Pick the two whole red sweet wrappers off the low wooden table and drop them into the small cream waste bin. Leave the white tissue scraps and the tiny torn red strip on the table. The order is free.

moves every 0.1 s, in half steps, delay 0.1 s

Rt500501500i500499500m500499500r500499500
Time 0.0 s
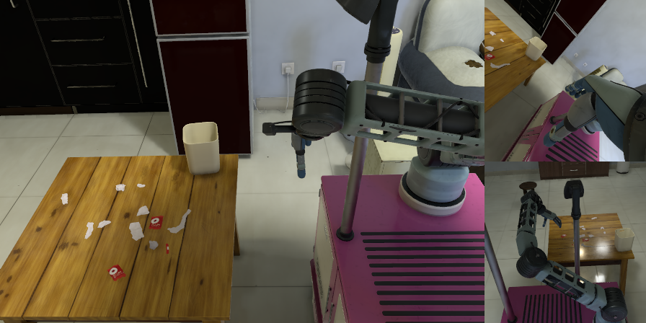C539 R526628406500600500502500600081t513490603i518589604m503590605r489590602l476588586e628609386

R517500498500498500500t500509501i500491501m500491500r500491500l500493504
R540500496500494500500t500511501i500487501m500488500r500488500l500491504
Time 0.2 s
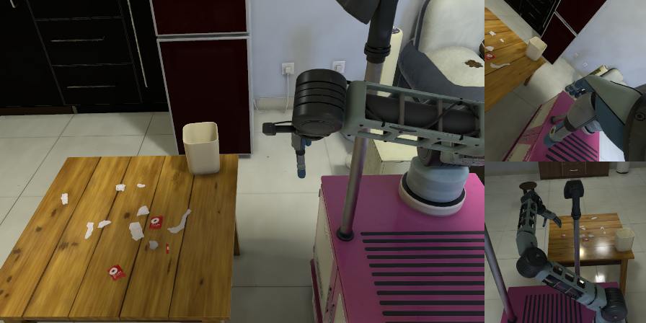C539 R527628406500600500501500600081t513492604i518586605m503587605r489588602l476587586e630608386

R569502495500492500500t500515501i500486501m500488500r500488500l501491504
R594502496500490500500t500513500i500488500m500488500r500488500l501491503
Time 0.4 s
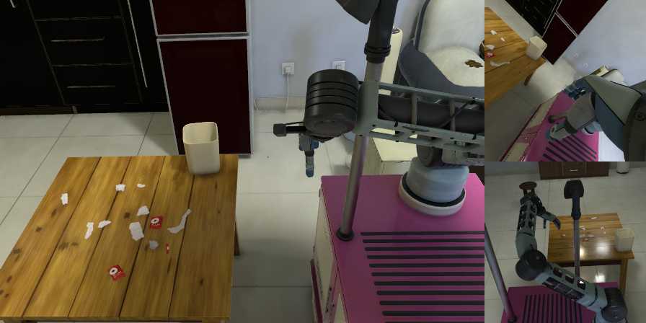C539 R535628406500600499498501600064t513501605i518576606m503579605r490579602l477579590e638608386

R606502499500490500500t500512500i500489500m500488500r500488500l500489502
R609502502500490500500t500512500i500490500m500488500r500488500l500484501
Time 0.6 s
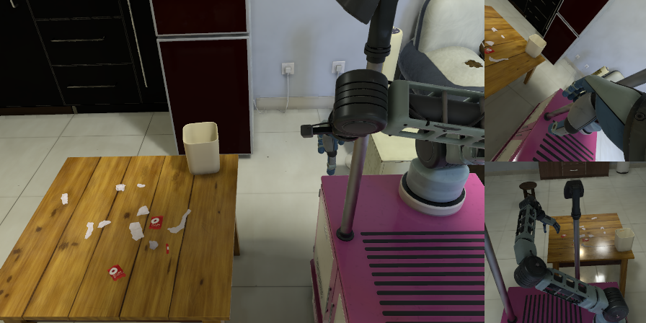C539 R546629406500600499494501600049t513508605i518569606m503571605r490571602l477574591e651607387

R608504507500490500500t500511500i500490500m500488500r500489500
R607504511501488498500t501511498i500495499m500498499r500495500l500496500
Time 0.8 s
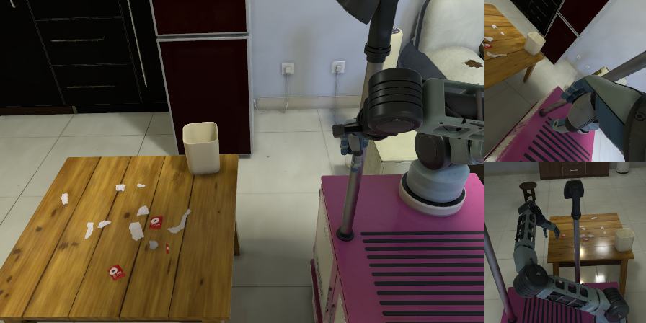C539 R558629406499600499490501599036t513515605i518563606m503564605r490564602l477564592e664607389

R605502519501488498500t500501500i500496500m500497500r500497500l500498500e612500538
R605502525502490501500t500505499i500495499m500497499r500498500e613504544
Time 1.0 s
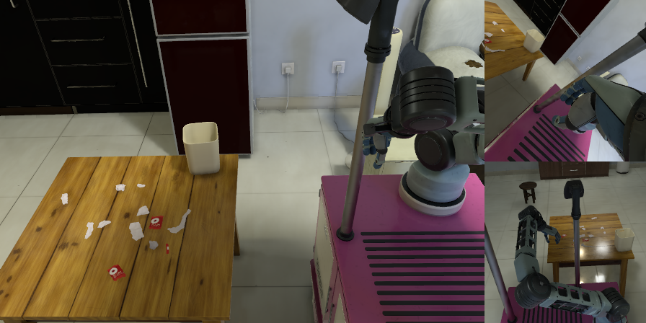C539 R570629408500600499485501599029t513520604i518561605m503563605r490562602l477563592e676607393

R603502533502490501500t501519495i500487498m500492499e610510545
R599502540500490500500t500505500i500497500m500499500
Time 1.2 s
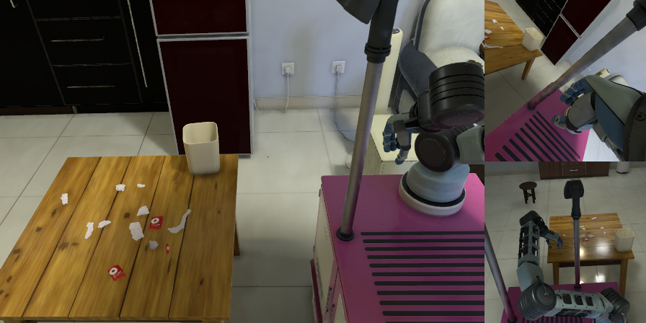C539 R581630412499600500481500598021t513524603i518556605m503559605r490561602l477562592e689608398

R595500548501490498500t500495501i500504501m500500501
R591500555501490498500
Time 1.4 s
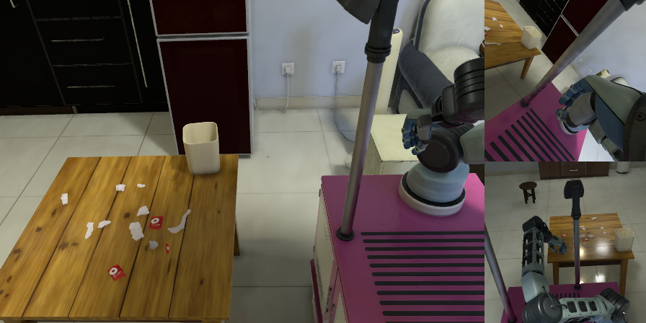C539 R591630417500600499478501597018t513527603i518555605m503559605r490560602l477562592e700610404

R584502565500488500500
R575504575500488500500
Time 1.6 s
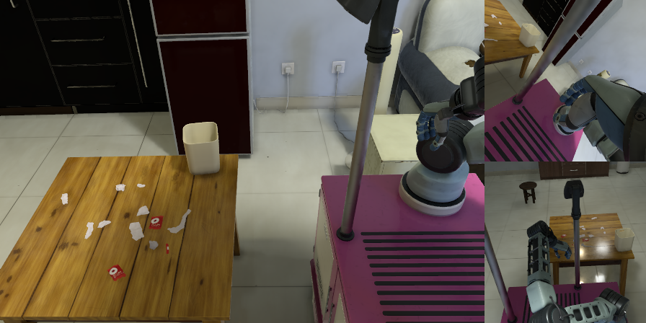C539 R601630424499600499473501596027t513520604i518559606m503560605r490560602l477562592e710612411

R561504584502490499500
R546504595502490499500e556504564
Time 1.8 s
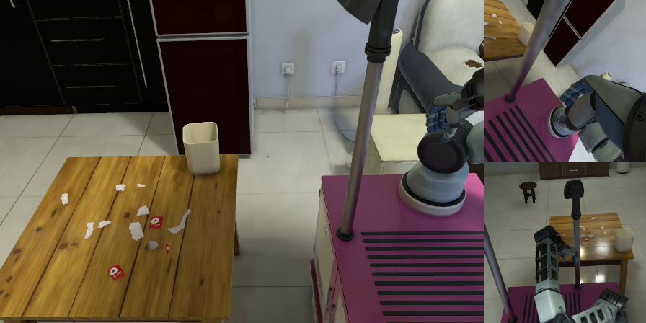C539 R608631434500600499469501595028t513519604i518560606m503560605r490560602l477562592e718614417

R521506601500490500500e538490561
R499508605500490500500e519480553
